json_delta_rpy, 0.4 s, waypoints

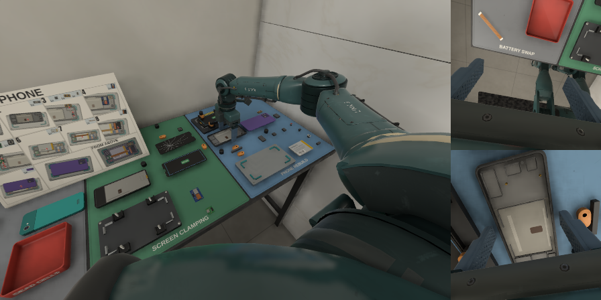R 573 -347 23, -1 -1 -100, -100 -1 1, 88. L 356 326 273, 0 0 -100, 0 -100 0, 110. Base. Head -32 45. Camera 98 -43 481, 60 -37 -71, -53 -85 0

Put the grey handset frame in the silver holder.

{"right": {"position": {"x": 0.0, "y": 0.0, "z": 0.2}, "grip": 0.65}, "base": {"forward": -0.2, "left": 0.1, "turn_left": 0.0}, "head": {"pan": 0.2, "tilt": 0.0}}
